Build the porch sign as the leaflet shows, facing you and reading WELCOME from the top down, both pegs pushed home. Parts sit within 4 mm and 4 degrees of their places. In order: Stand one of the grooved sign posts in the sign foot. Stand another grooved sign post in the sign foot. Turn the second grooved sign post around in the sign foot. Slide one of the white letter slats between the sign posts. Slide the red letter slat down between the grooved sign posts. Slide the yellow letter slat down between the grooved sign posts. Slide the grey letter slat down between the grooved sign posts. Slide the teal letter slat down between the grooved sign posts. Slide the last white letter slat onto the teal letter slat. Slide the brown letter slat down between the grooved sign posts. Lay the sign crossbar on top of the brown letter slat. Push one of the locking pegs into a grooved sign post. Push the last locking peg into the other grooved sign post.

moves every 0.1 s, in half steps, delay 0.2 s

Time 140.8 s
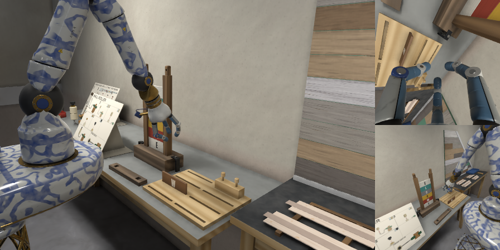C516 R488584504529592526568461562034t500475646i522513647m478513647e436458459

R519588447473502530500e585562514
R513570463481502522500e564552514
R507550479490500511500e540536512
R502526491497500503500
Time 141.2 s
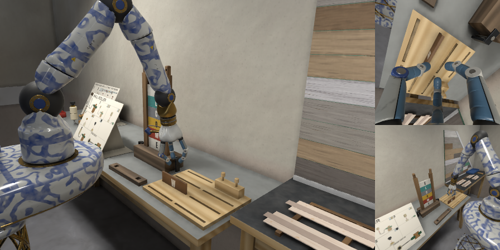C516 R492601493510599509574487566034t500475646i522513647m478513647e451468460

hold
R500500500
hold
hold
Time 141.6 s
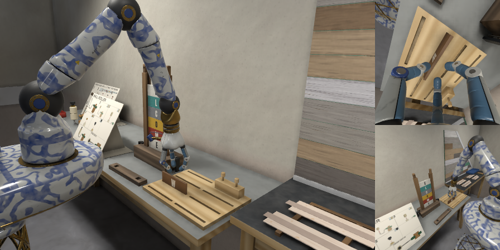C516 R492606491507600506574491566034t500475646i522513647m478513647e457473462

R500520500499500502500
R500542500
R500554500
R498550499
R497542497
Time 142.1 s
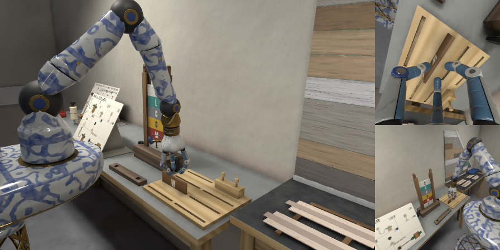C516 R492612491506600505574492566034t500475646i522513647m478513647e461478465

R497532497
R498516499
hold
R500500500
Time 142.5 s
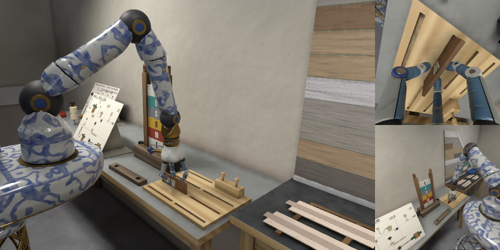C516 R492620491506600505574492566034t500475646i522513647m478513647e464483468

R500500500
Rt500510500i498499500m502499500
Rt500512501
Rt500513500i498499500
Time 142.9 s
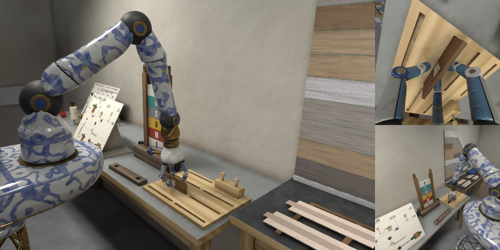C516 R492620491506600505574492566034t500476646i522513647m478513647e464483468

Rt500514497
hold
Rt500511495
Rt500514492i500497499m500497499
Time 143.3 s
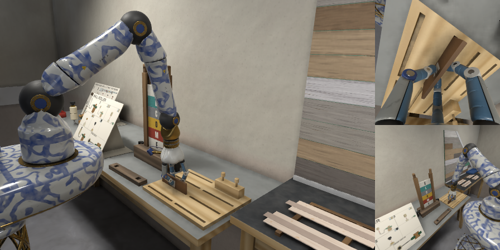C516 R492620491506600505574492566021t500492646i520513647m480513647e464483468

Rt500515492i500495499m500495499
Ri499492498m500492498
Ri499488498m500488498
Ri499485497m501485497
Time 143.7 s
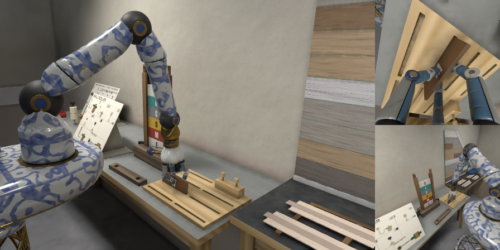C516 R492620491506600505574492566020t500496645i520515647m480515647e464483468

hold
hold
R500482500
R501462502
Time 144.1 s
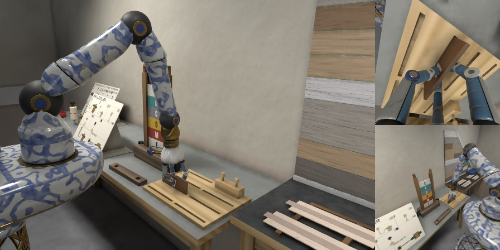C516 R492620491506600505574492566020t500494646i520513647m480513647e464483468

R498442507503500495500
R496428516508500490500
R491408529516500481500
R486396541522498473500
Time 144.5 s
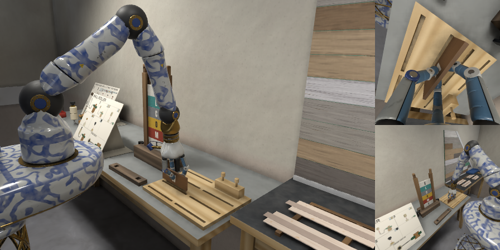C516 R491611492508599507574489566020t500494646i520512647m480512647e457474465

R483390550527498468500
R482390555529496467500
R480392557529496469500
R476394558530496471500
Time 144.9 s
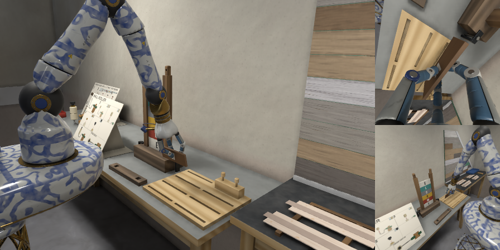C516 R489589501528593523569464563019t500494646i520512647m480512647e437459460

R471396562529496476500
R469396560526494481500
R464398559521494486500
R458398559518494491500
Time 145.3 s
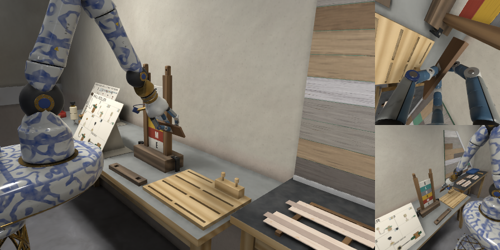C516 R484567514543580542558439555019t500494646i520512647m480512647e418451454

R450400561512496499500
R448402562505496505500
R444404563500498506500
R443406565494502508500
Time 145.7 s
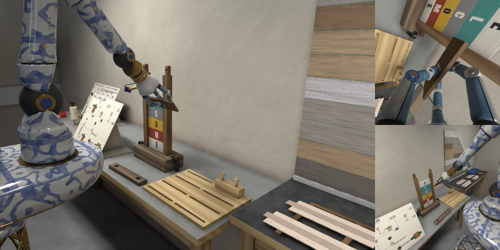C516 R475545526545573552553431550019t500494646i520512647m480512647e404449445

R443408565489506507500
R446410568488506503500
R459418569489506497500
R471430568490508494500
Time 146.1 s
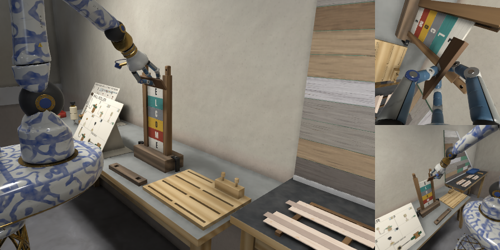C516 R464528538543576548556435551019t500494646i520512647m480512647e399449443

R489454553493506496500
R502478537497502495500
R505492519
R503496510499500498500
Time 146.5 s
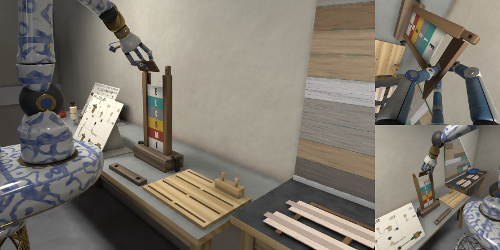C516 R458513551548578539557438553019t500494646i520512647m480512647e406449451

hold
hold
hold
hold
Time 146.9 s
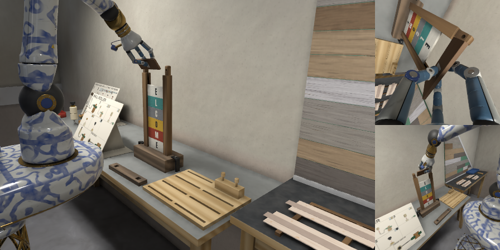C516 R459512553549578539556437554019t500494646i520512647m480512647e407450452

hold
R513506509501500502500
R524510518499500502500
R529512523499500502500
R524512518497500503500e521508525
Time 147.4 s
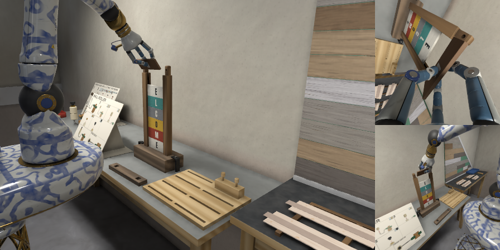C516 R460513554549578539557438554019t500494646i520512647m480512647e409450454

R516510512497500503500
R510508508499500504500
R509510502497500505500
R504508501495500505500
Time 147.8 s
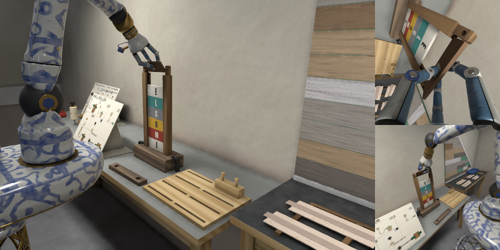C516 R465515558547580537558440555019t500494646i520512647m480512647e413451458

R499504504494500508500
R498502507494500508500
R501500504497500511500
R504502501496500516500
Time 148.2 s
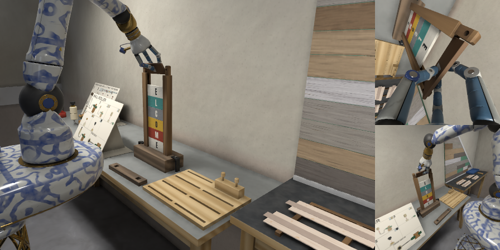C516 R465517559543584534561445557019t500494646i520512647m480512647e416452461

R509500502489502522500
R512498505480502526500
R513500509477500529500
R512502507476500527500
